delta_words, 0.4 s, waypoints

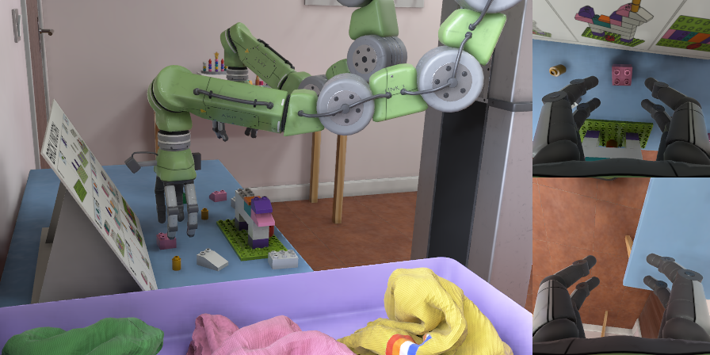R -72 361 1605, 0 100 0, -86 0 -50, 70, tips 18 -43 147, 18 44 147, -18 43 147, -18 -43 146. L -162 415 1058, 0 100 0, -37 0 93, 65, tips 18 40 147, 18 -40 147, -18 -40 147, -18 40 147. Base. Camera 460, 1 29 96, 100 -3 0

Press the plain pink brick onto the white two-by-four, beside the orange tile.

R right 0 close 1t500500500i500500500r500500500 L left 1 down 23 near 1 close 39t500479500i500521500m500521500r500480500
